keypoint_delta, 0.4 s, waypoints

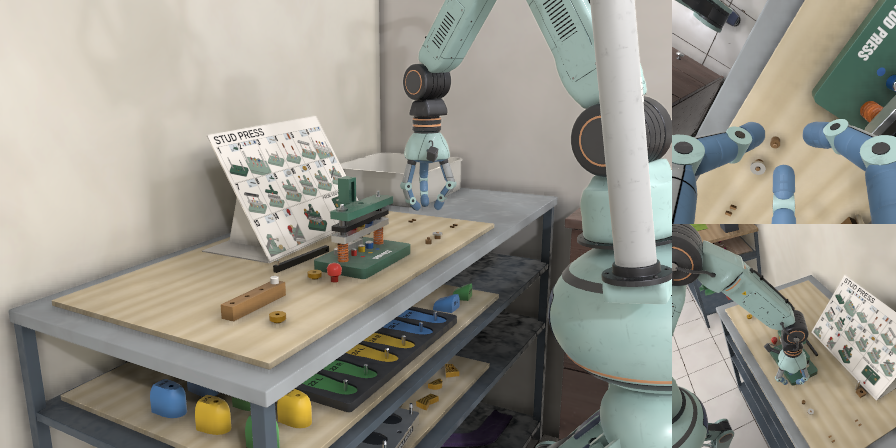R 183 322 1406, 0 100 -2, -87 1 50, 34, tips 0 -25 147, 22 12 146, -22 12 147. Base. Camera 441, -1 25 97, 100 3 0

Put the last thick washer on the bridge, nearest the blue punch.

R542561577495500504505499504t500500500i501500500m500500500
